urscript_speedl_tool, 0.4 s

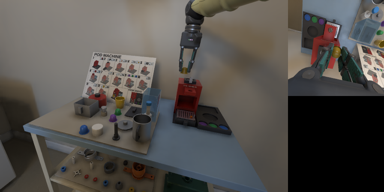R 199 92 612, -1 100 0, -96 -1 28, 24. Camera 341, 2 38 93, 100 -7 0

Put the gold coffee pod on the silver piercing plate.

speedl(in_tool([-0.091, -0.084, 0.056, 0.01, -0.01, -0.04]), a=5)
rq_move(212)
